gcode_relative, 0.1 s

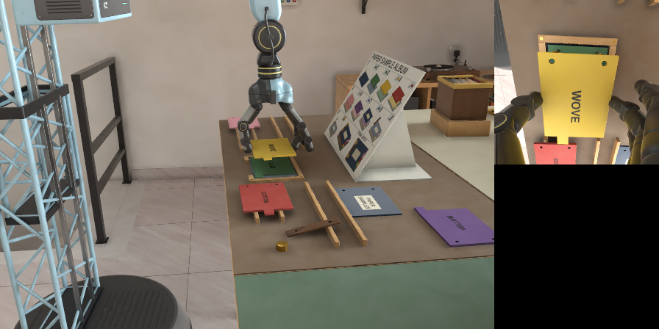R 586 -122 70, 1 0 -100, 100 7 1, 100, tips 0 -64 176, 30 94 176, 0 60 178, -30 95 176. Camera 526 -1330 448, -1 94 -34, 100 -1 -3

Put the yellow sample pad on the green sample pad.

G91 G1 X-0.3 Y2.1 Z-2.5 A0.0 B0.0 C0.0 S85.6
